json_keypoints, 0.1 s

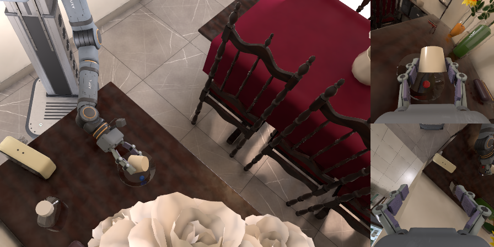R 607 21 408, 0 0 -100, 0 100 0, 106. L 645 462 64, 66 72 -23, 70 -46 55, 61. Camera 965 471 1051, -43 15 -89, 6 99 14
{"right": {"points": [607.2, 20.9, 527.9, 607.0, -42.3, 408.1, 607.0, 83.6, 407.8]}, "left": {"points": [565.9, 376.0, 91.7, 673.0, 443.5, 86.3, 616.5, 480.7, 41.5]}}

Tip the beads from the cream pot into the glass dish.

{"right": {"points": [607.6, 21.0, 528.2, 607.3, -42.3, 408.4, 607.2, 83.7, 408.0]}, "left": {"points": [566.7, 378.8, 97.2, 670.3, 448.1, 85.2, 620.2, 479.4, 45.1]}}
